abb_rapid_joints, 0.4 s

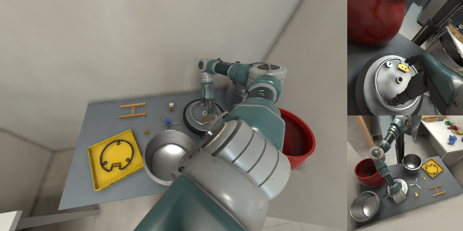R joints 14 78 -33 65 100 -106 -153, 268 -556 134, -9 -2 -100, -70 71 5, 96, tips 15 -12 123, 23 106 124, 6 106 125, -10 40 70, -22 39 61. Torso joints 773. Base. Head -48 56. Camera 99 -60 733, 37 -41 -83, -74 -67 0
MoveAbsJ [13.6,77.7,-33.0,65.0,100.2,-105.7,-153.2], vmax, fine, tool0;
g_MoveTo 96.0;
Set_thumb [14.6,-12.2,122.9];
Set_index [23.4,105.5,124.4];
Set_middle [6.0,105.9,125.3];
Set_ring [-10.1,39.6,69.6];
Set_little [-21.5,39.3,60.7];
Set_torso [773.4];
Set_base [0.0,0.0,0.0];
Set_head [-48.0,55.9];

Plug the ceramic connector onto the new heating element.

MoveAbsJ [18.3,72.9,-28.3,60.5,106.3,-103.7,-131.6], vmax, fine, tool0;
g_MoveTo 66.0;
Set_thumb [14.8,9.1,124.3];
Set_index [23.3,88.8,125.3];
Set_middle [6.0,86.0,125.3];
Set_ring [-10.2,40.4,66.5];
Set_little [-21.3,38.9,59.7];
Set_base [0.0,-0.1,0.0];
